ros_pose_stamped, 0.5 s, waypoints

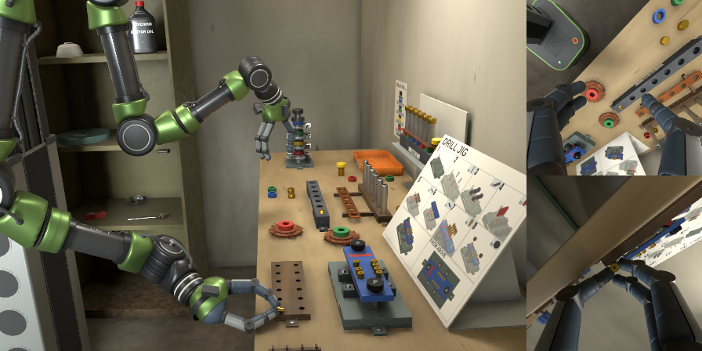R 431 -234 29, 98 -6 -17, 15 83 54, 0, tips 0 -8 144, 12 13 147, -12 4 145. L 482 297 201, 0 0 -100, 77 64 0, 78, tips 0 48 146, 12 -47 147, -12 -47 147. Base. Camera 410 -1038 531, 2 96 -29, 100 -3 -4
right_pose: {position: {x: 0.4315, y: -0.2339, z: 0.0288}, orientation: {x: 0.244, y: 0.725, z: 0.165, w: 0.622}}
right_gripper: {position: 0.0000}
right_thumb: {thumb_x: 0.0000, thumb_y: -0.0083, thumb_z: 0.1443}
right_index: {index_x: 0.0115, index_y: 0.0135, index_z: 0.1468}
right_middle: {middle_x: -0.0115, middle_y: 0.0040, middle_z: 0.1445}
left_pose: {position: {x: 0.4819, y: 0.2970, z: 0.2007}, orientation: {x: 0.424, y: 0.905, z: 0.000, w: 0.002}}
left_gripper: {position: 0.0782}
left_thumb: {thumb_x: 0.0000, thumb_y: 0.0481, thumb_z: 0.1457}
left_index: {index_x: 0.0115, index_y: -0.0473, index_z: 0.1466}
left_middle: {middle_x: -0.0115, middle_y: -0.0471, middle_z: 0.1465}
base: {forward: 0.0000, left: 0.0000, turn_left: 0.000}

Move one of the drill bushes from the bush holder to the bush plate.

right_pose: {position: {x: 0.4317, y: -0.2334, z: 0.0400}, orientation: {x: 0.243, y: 0.726, z: 0.165, w: 0.622}}
right_thumb: {thumb_x: 0.0000, thumb_y: -0.0038, thumb_z: 0.1430}
right_index: {index_x: 0.0115, index_y: 0.0058, index_z: 0.1439}
right_middle: {middle_x: -0.0115, middle_y: 0.0034, middle_z: 0.1443}
left_pose: {position: {x: 0.4820, y: 0.2970, z: 0.2006}, orientation: {x: 0.424, y: 0.905, z: 0.000, w: 0.002}}
left_gripper: {position: 0.0788}
left_thumb: {thumb_x: 0.0000, thumb_y: 0.0480, thumb_z: 0.1458}
left_middle: {middle_x: -0.0115, middle_y: -0.0475, middle_z: 0.1465}
base: {forward: -0.0001, left: 0.0001, turn_left: 0.000}
